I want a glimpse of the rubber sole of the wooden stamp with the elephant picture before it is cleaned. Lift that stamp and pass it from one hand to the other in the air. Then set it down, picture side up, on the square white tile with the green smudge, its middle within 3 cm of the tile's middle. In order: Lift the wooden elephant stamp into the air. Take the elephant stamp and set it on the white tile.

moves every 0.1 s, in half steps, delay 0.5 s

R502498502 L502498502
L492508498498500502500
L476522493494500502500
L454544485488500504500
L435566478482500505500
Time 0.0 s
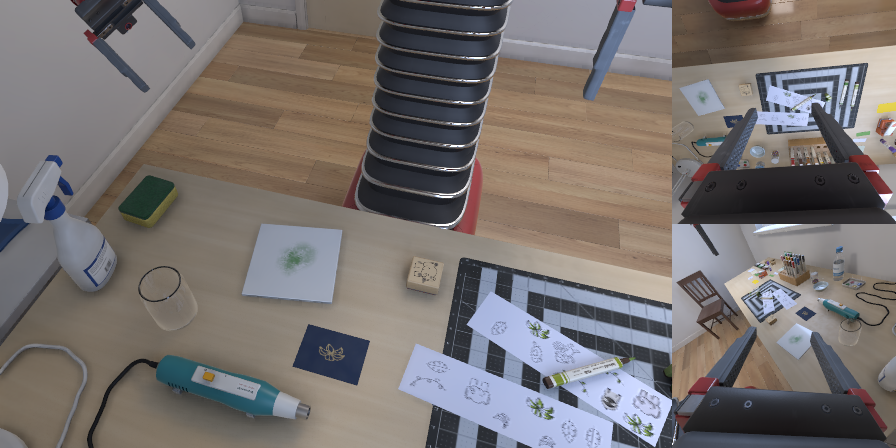C551 R438597404569540439427539444080e418553484 L577581357500600500596500471080e596519402

L425582476478500507500
R502496502 L419592478476500507500
L429584484478500507500
L446566490482500507500
L462548493484500506500
L470538495486500504500
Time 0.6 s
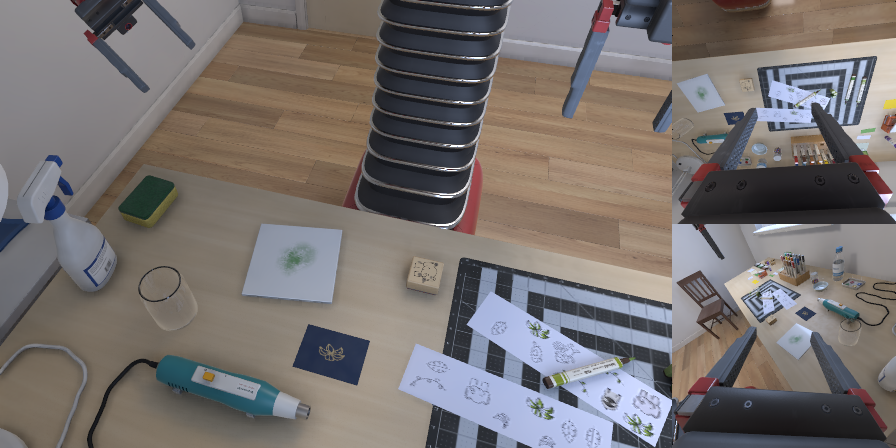C551 R438597404569540439427539444080e418553484 L572587354499600495596500471080e594523402

L474538497488500504500
Re500502496 L474542501488500504500e409668537
L474552503488498504500e384664552
L472568509486496504500e368644564
L473606521488494504500e368644578
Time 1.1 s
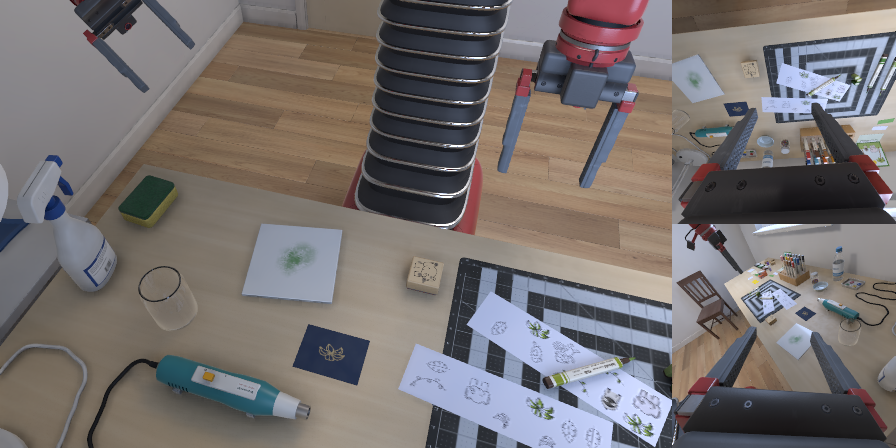C551 R437597404569540439427539444080e418553484 L558603351495598483596500471080e587533406

L471636535486492504500e367652592
L465642543482494505500e375648600
L463630545478498503500
L465620547476500503500
L468614553476500503500
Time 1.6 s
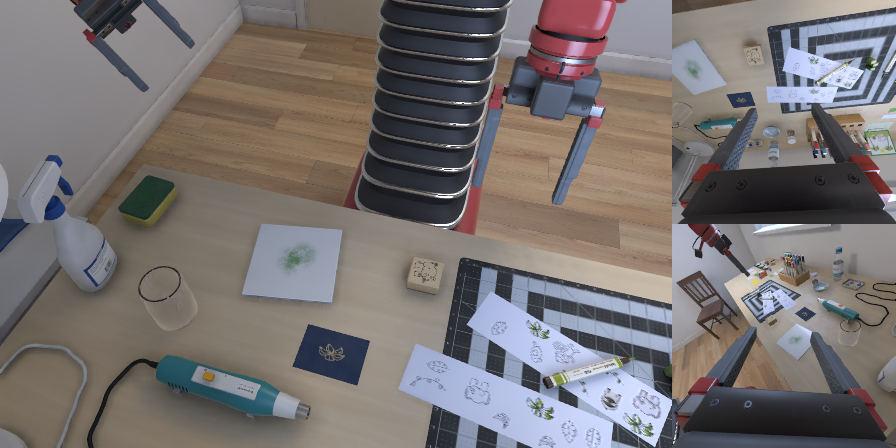C551 R438596404569540439427539444080e418552484 L550607348491596473595500468080e576553410

Re498502496 L468608557476500505500e459614611
L472598559476498505500e471606611
L474586557476500503500e481594605
L480570551482500503500e487560590
L487552540486500502500e492540568
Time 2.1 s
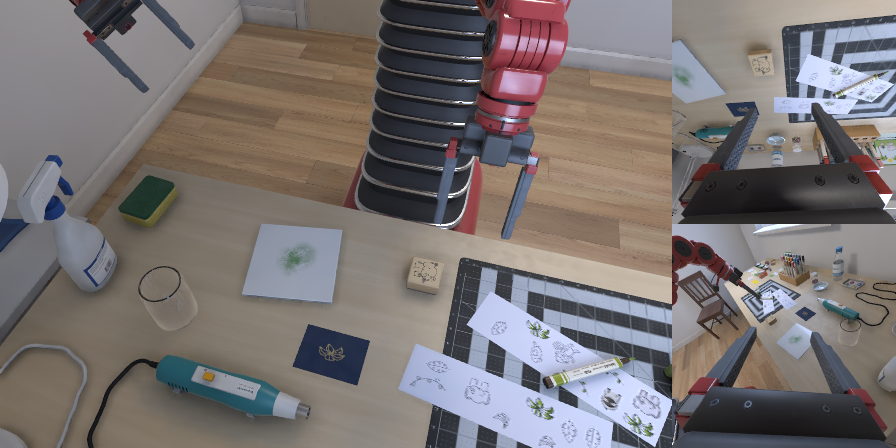C551 R437597404569540439427539444080e418552484 L543633355487591462596501471080e554581430

L495528522e495520540
Le499510518
hold
L500496500498500500500
hold
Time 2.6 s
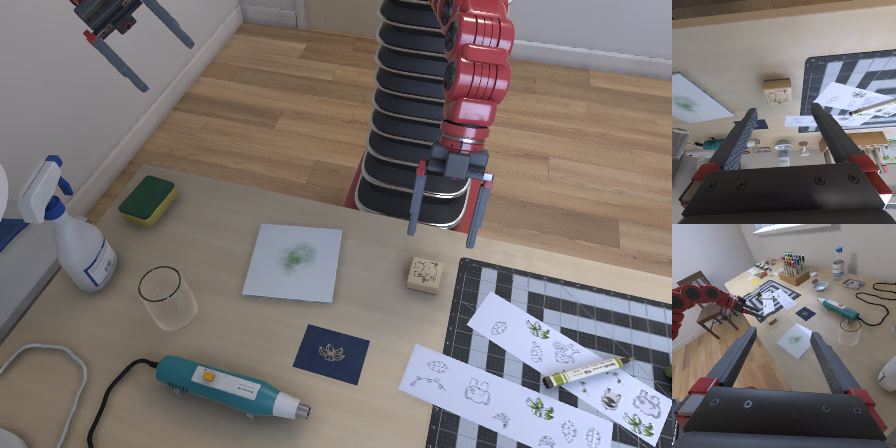C551 R437597404569540439427539444080e418552484 L536654367484584448596500471080e547600452

L502498502
L498512490
L491536472
L487554458
L489562456500502500460
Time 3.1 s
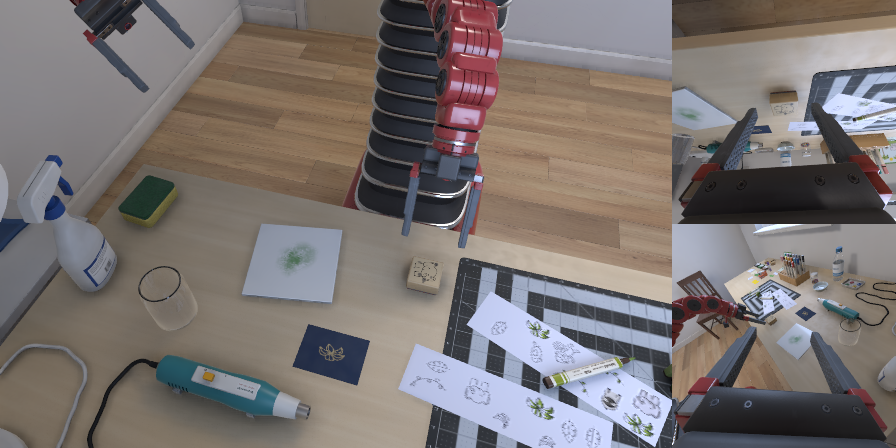C551 R437597404569540439427539444080e418552484 L535658369484582445596500471080e547603457

L493548466500500502460
L498530484500500502460
L500512494500500502460
L502502500500500502460
L502498500500500502460
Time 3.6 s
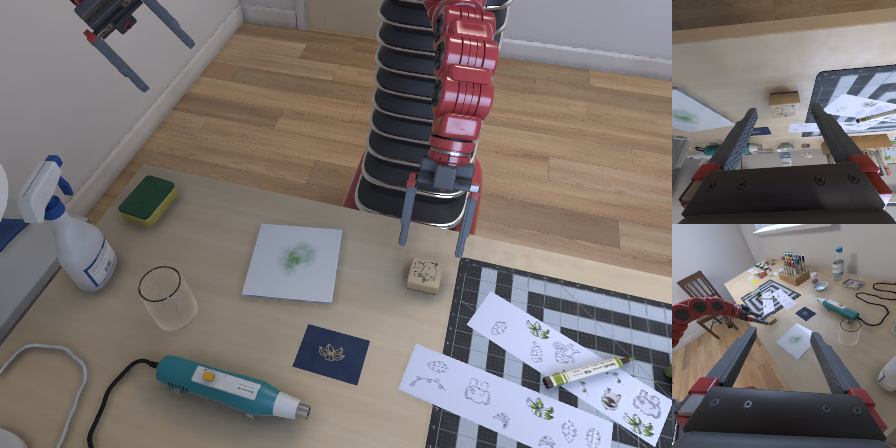C551 R438597404569540439427539444080e418552484 L534662366484582445596499471080e548605453

L502498500500500500490
L502498500500500500490
L502498500500500500490
hold
hold
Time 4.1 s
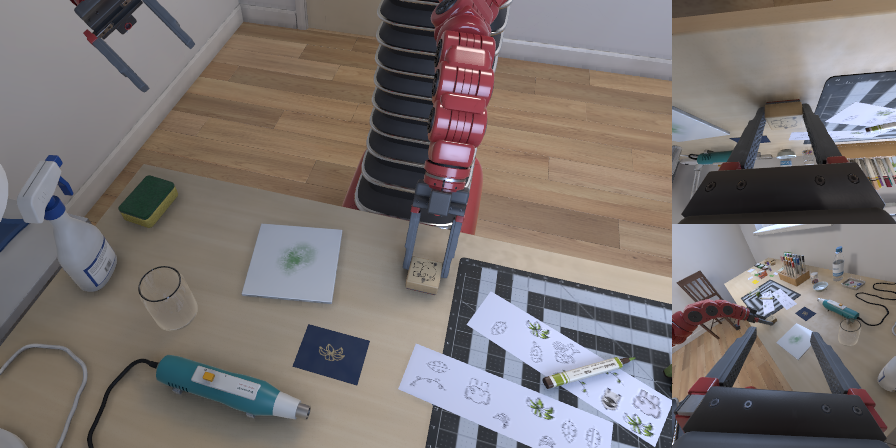C551 R437597404569540439427539444080e418552484 L532669361483582445596500471051e551608448

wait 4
L504496502
hold
hold
hold
R516500494498496506500 L500478500498506500500
R530502485496492510500 L498460500496510498500
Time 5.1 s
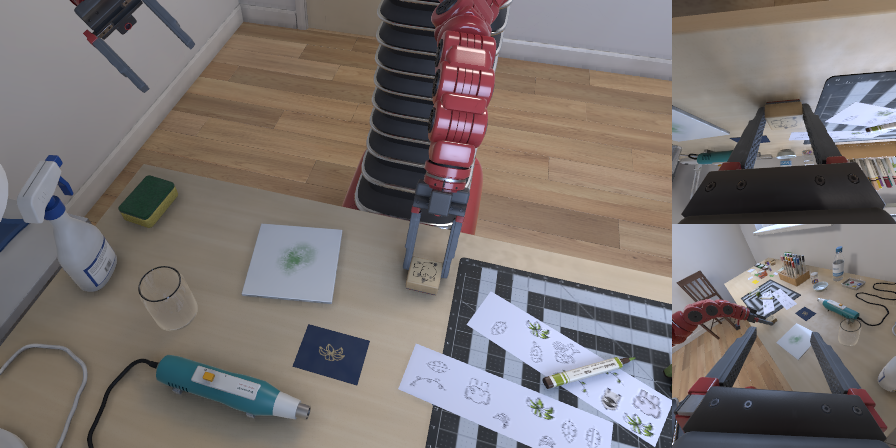C551 R438597404569540439427539444080e418552484 L532669361483582445596500471051e551608448

R547506475493488518500 L496446498494522498500
R557508468493486522500 L494448500494532496500
R563510464491484524500 L490450500492542496500
R565512462491484524500 L490450498490546494500
R563512460491484524500e539504461 L486452498490548494500e512480486
R563512462491484524500 L484454498490548494500
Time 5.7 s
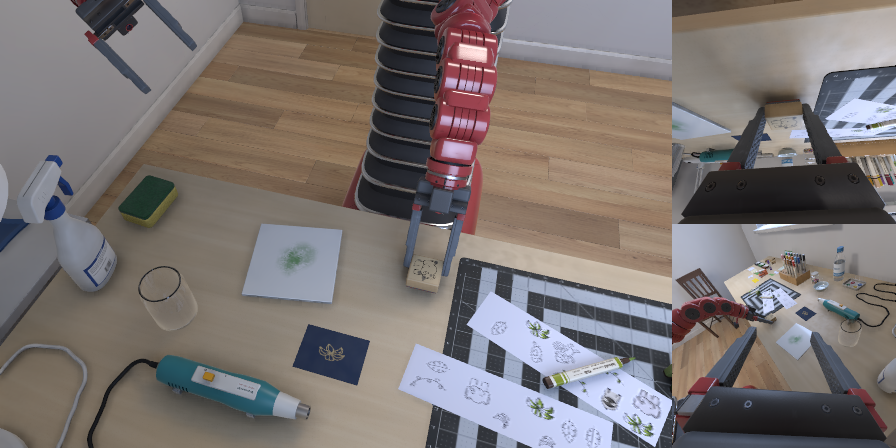C551 R439597403569541440427537442080e419552483 L532666361482582445595500469051e551607449

R563512462491484526500 L484452496488546496500
R563514462491484526500 L482454499490546496500
R563516462491484526500 L480454497490546496500
R563516462491484524500 L476456497490548494500
R563518462491484524500 L474460497490548494500
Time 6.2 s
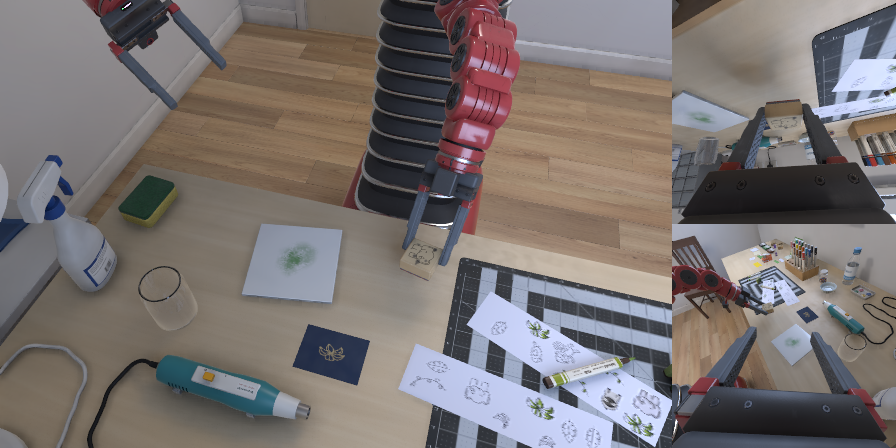C551 R451600395568548445430522433080e426551476 L530656361470579447583494444051e552604448

R561518460491484524500 L472460497490548494500
R559518460491484526500 L470460495490548496500
R561518462491484524500 L470462495490548496500
R559520462491484526500 L468464495490548496500
R559522462491484524500 L466466495490548496500
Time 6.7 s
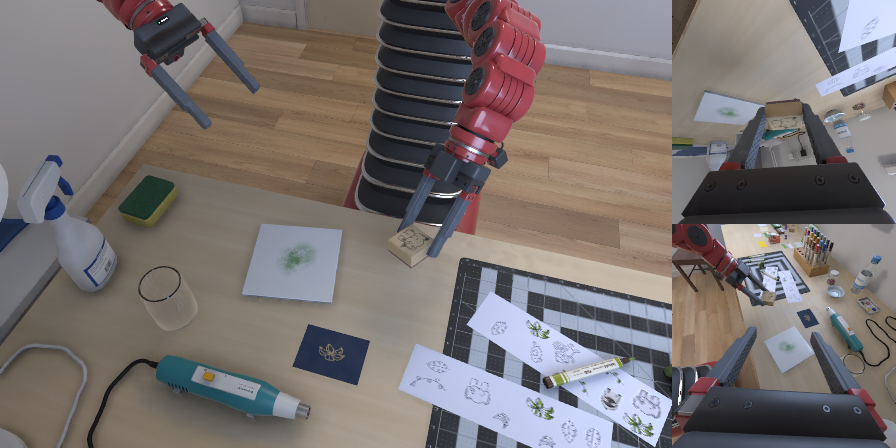C551 R463603387565557450436505423080e435550467 L526647360456577453560486421051e556600442

R557524460491484526500 L464468495490548496500
R557524462491484524500 L466470493488546496500
R555526460491484526500 L464472493488546494500
R555528460489484524500 L464474491488546494500
R553534462491484526500 L464476493490544494500
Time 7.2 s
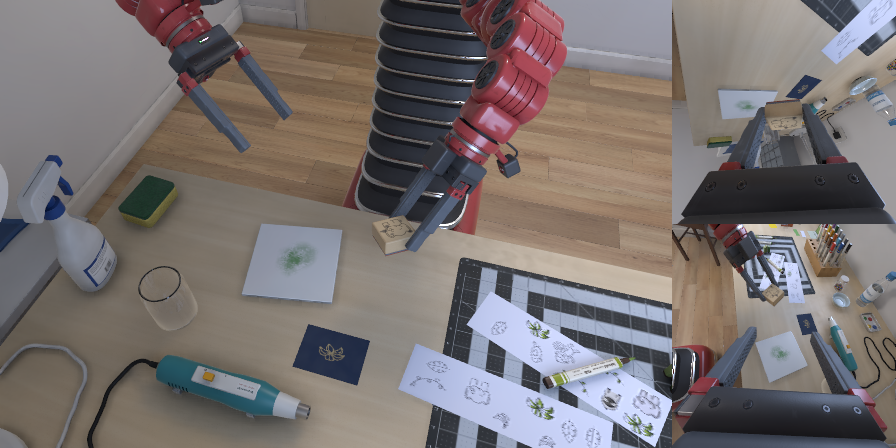C551 R475608379560565453446490417080e444549458 L520640359445576465529478407051e560596432

R549538465491484524500 L470480495492542496500
R539536471493486522500 L476484499494534498500
R529530479492490516500 L484488496494524498500e530442447
R518518489496494510500 L492492498496514500500e519464465
L496494500498506500500
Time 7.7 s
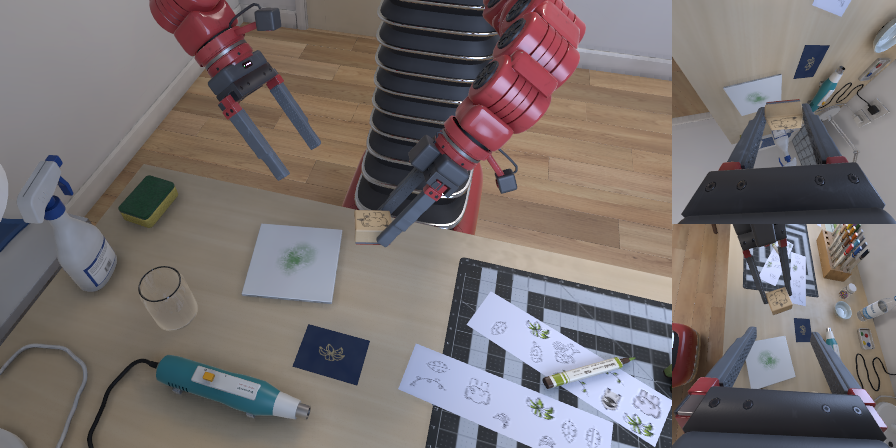C551 R486614370553572456459476412080e454548448 L511634357439576479496470405051e566589420

hold
R500498502 L500496504
hold
hold
hold
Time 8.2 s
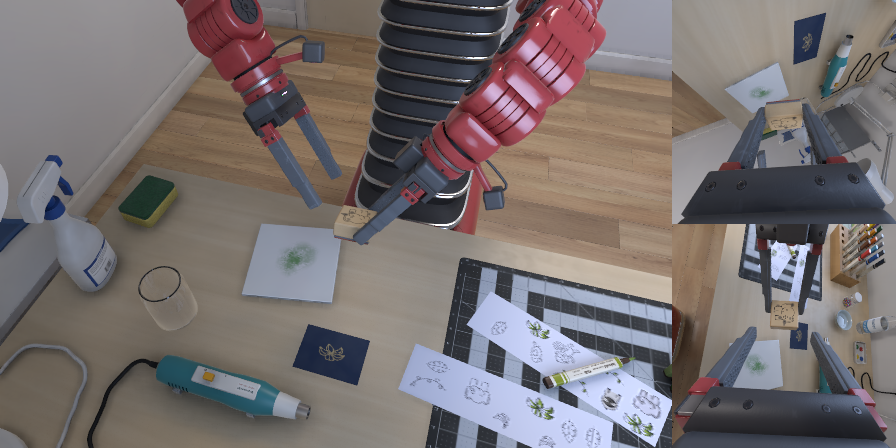C551 R494621364547577457472466410080e462550441 L506632356437577490473466410051e572578408

hold
hold
R500494504
L500496504
hold
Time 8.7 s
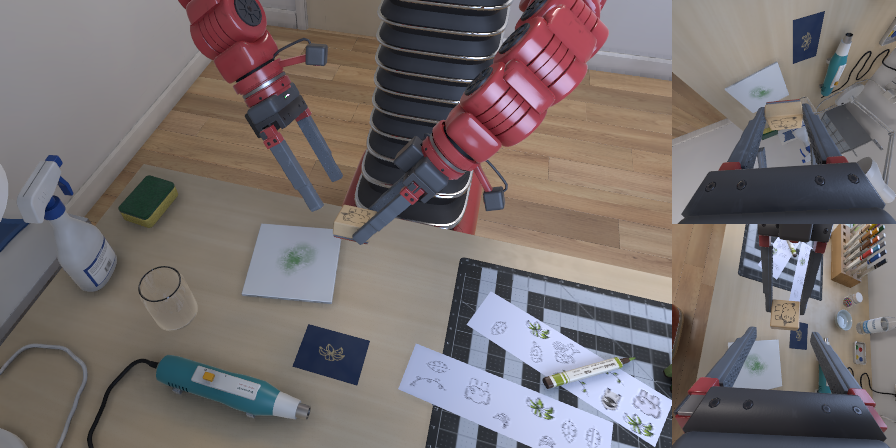C551 R494621364547577457472466410080e463549440 L506632356437577490473466410051e572577408

R502496504
L500498504
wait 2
R516518488
R531540475
R543556467500500502500
R541554469500500502460
R527536479500500502460
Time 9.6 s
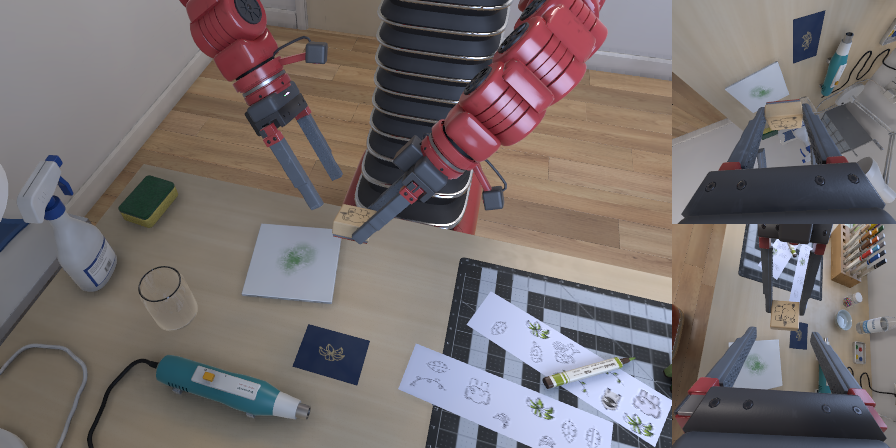C551 R494621364547577457472466410080e463549441 L506632356437577490473466410051e572577408

R516518492500500502460
hold
R502498502500500502460
R500496502500500500460
R500498502500500500490
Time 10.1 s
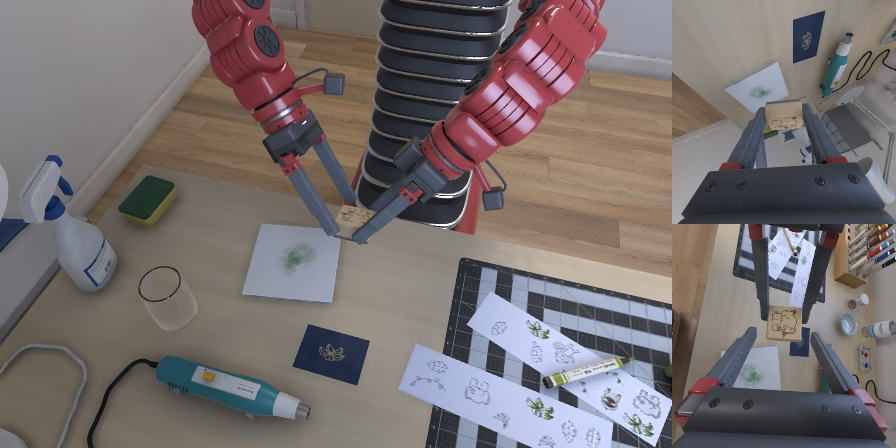C551 R500630358547577457473466410080e467554435 L506632356437577490473466410051e572577408

R500498502500500500490
R500496502500500500490
hold
hold
hold
hold
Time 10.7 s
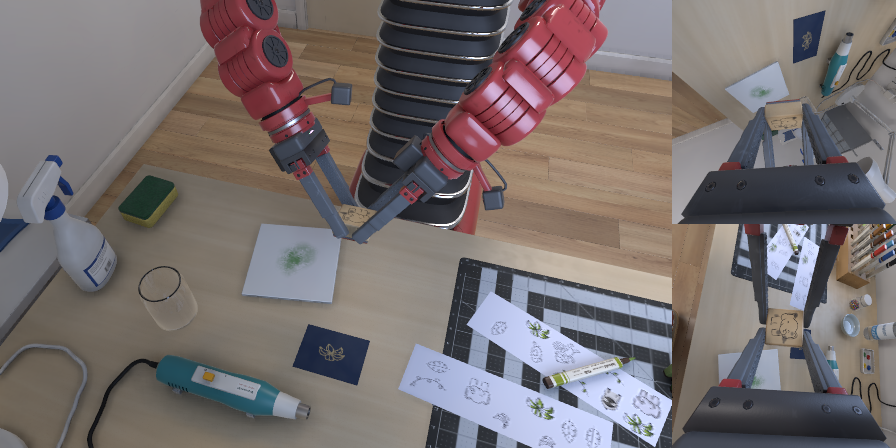C551 R501631358546577457473466410051e469556433 L506632356437577490473466410051e572577408

L500498502500500500529
hold
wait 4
R490498506 L508488506
R468498515500502500500 L522474505
R445502524504510498500 L544456505
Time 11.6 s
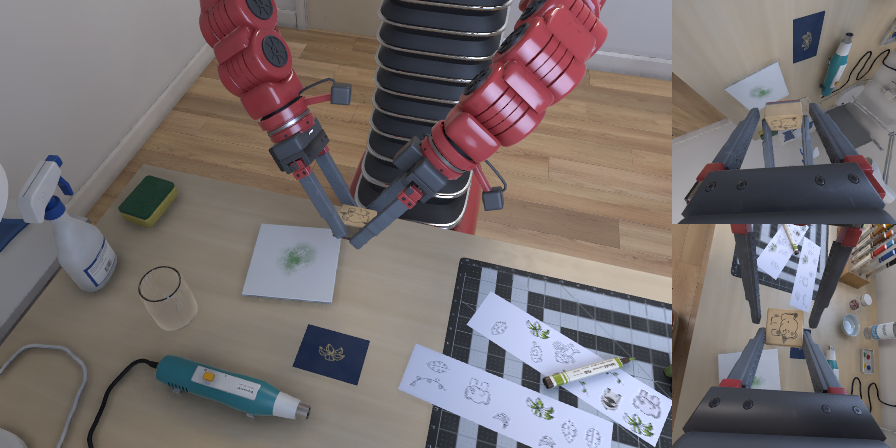C551 R501631358546578457473467410051e469556433 L506632356437577490473466410080e572577408

R427506534510522494500 L566442504
R423518538516534490500 L584440499
R425532542520540487500 L594452493
R433552542522544485500 L590468487
R443566538522544487500 L575482482
R455578531522544487500 L554494488
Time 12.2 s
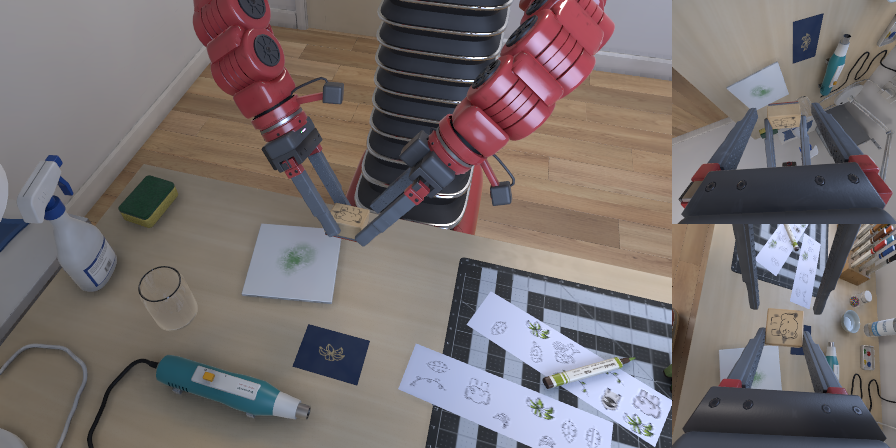C551 R497632359546578457471467410051e466556434 L509629356437577490473466410080e573578409

R467586527522544487500 L530498493
R475590519520540489500
R484592514516532492500
R490588512510522496500
R496576508
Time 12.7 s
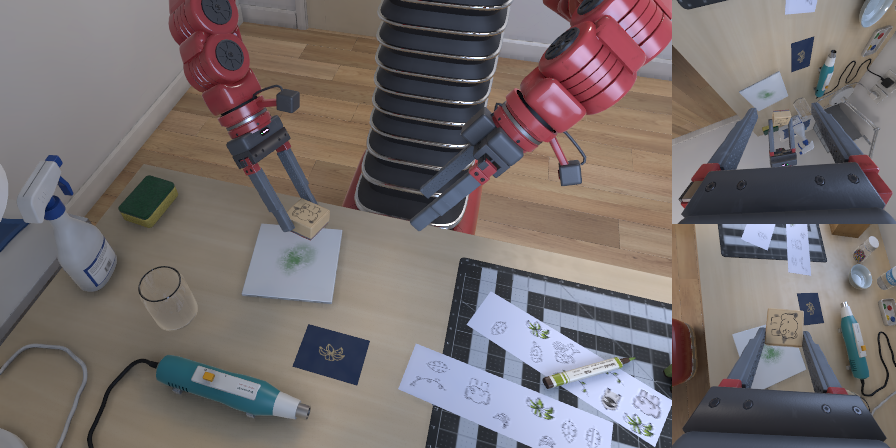C551 R482639366541579455446482418051e459557439 L526620354437577490473466410080e581577409

R498558506
R500540504
R498522502
R500510504500500500500
R500502504
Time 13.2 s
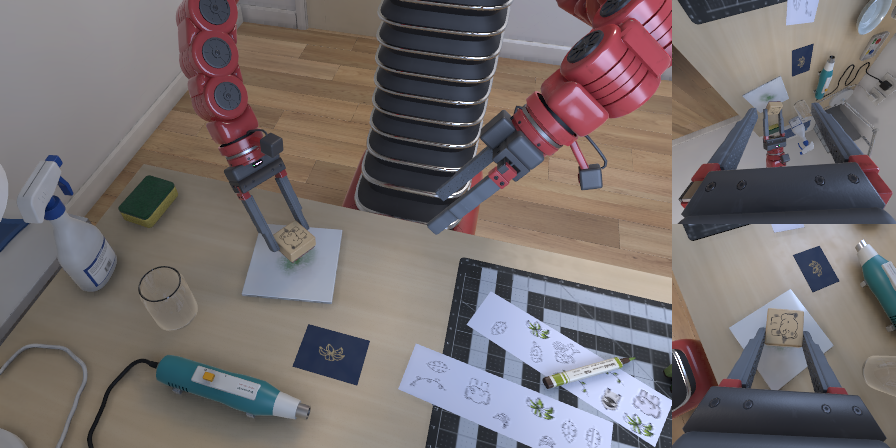C551 R477658370536582456426497433051e458568437 L530620353437577490473466410080e584576408

hold
hold
hold
hold
hold
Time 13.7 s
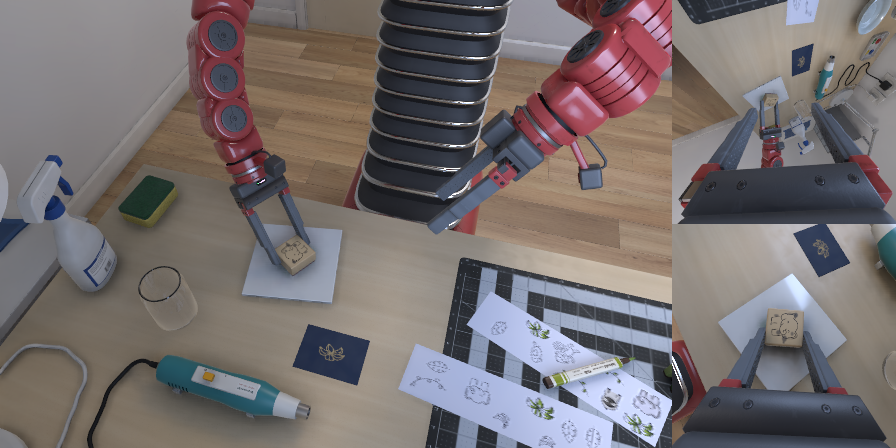C551 R477667370535582455424497435051e459576438 L530620353437577490473466410080e584576408

L498498502
hold
hold
R500502504500500502529
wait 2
R502500502
hold
L500496502
R496480508
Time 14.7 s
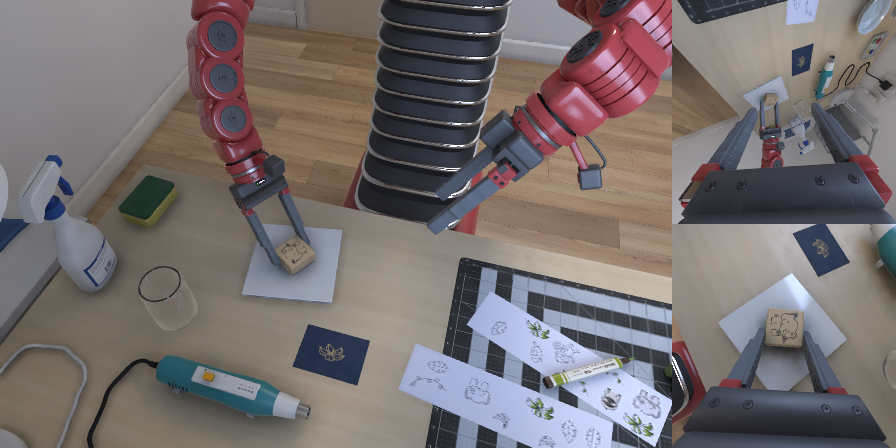C551 R477667370535582455424498435051e459576437 L530620353437577490473466410080e584576408

R485454520
R473420535
R463392547e465402541
R460386555
R462390551
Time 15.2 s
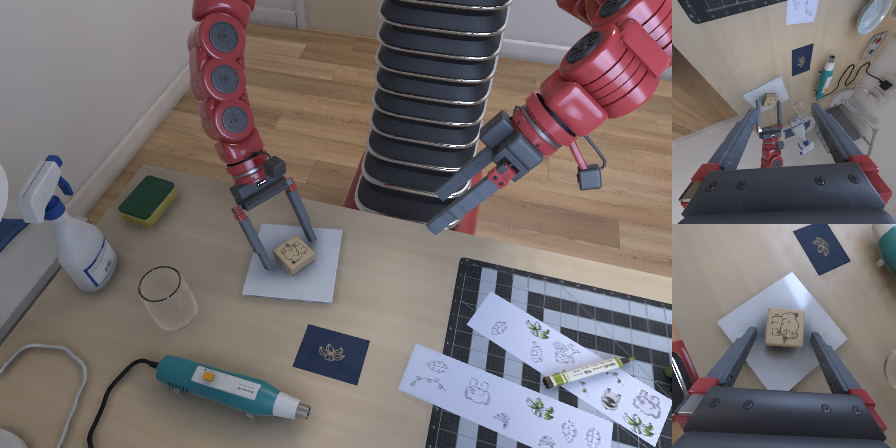C551 R477667371535582455424497435080e460576437 L530620353437577490473466410080e584576408

R473416541
R487448524
hold
hold
L502498502
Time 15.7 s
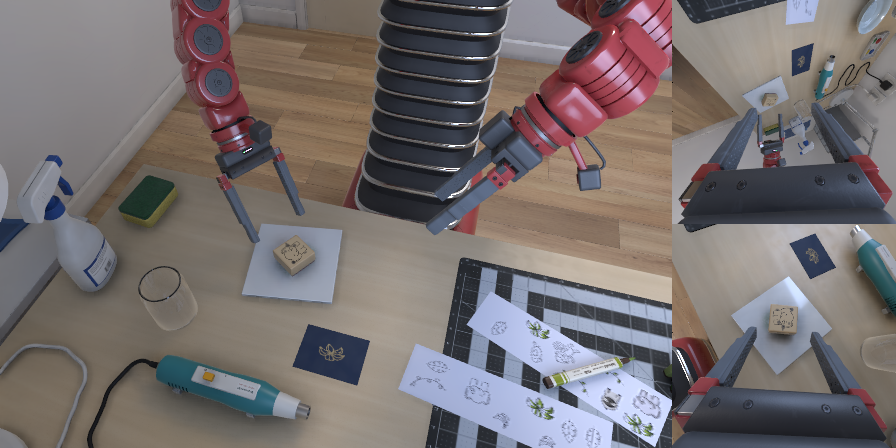C551 R471653377534583455423496436080e455561443 L529620353437577490473466410080e584576407

hold
hold
L500498502
L500498502
hold
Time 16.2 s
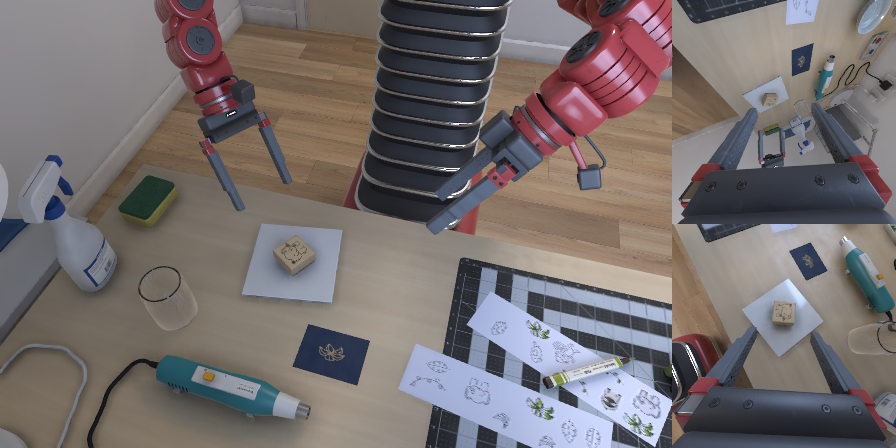C551 R468642382534583455424497435080e453552450 L529620353437577490473466410080e584576407

hold
hold
hold
hold
hold
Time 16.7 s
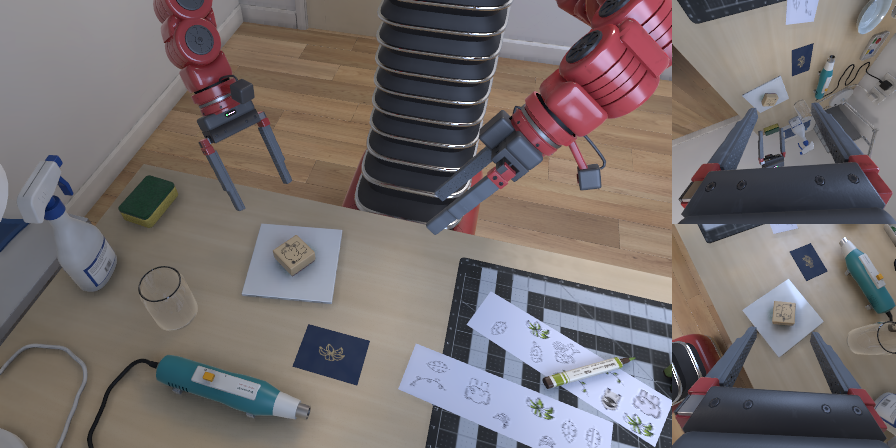C551 R468642382535582455424497435080e453552450 L529620353437577490473466410080e584576407

hold
hold
hold
hold
hold
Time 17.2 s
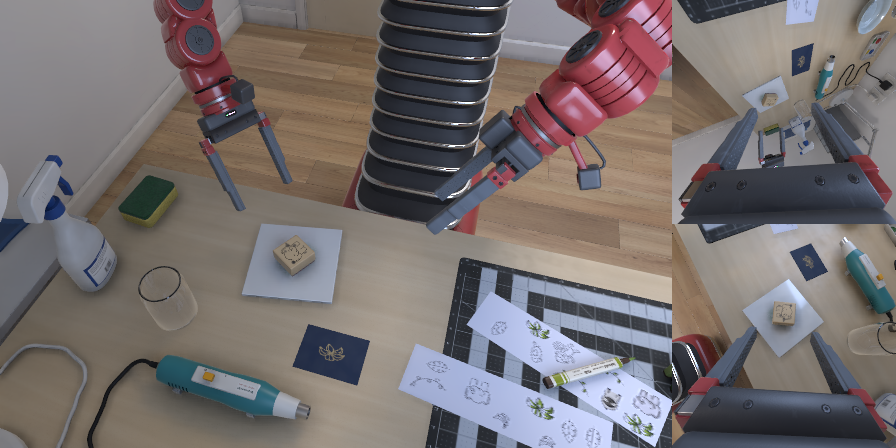C551 R468642382535582455424497435080e453552450 L529620353437577490473466410080e584576407

done
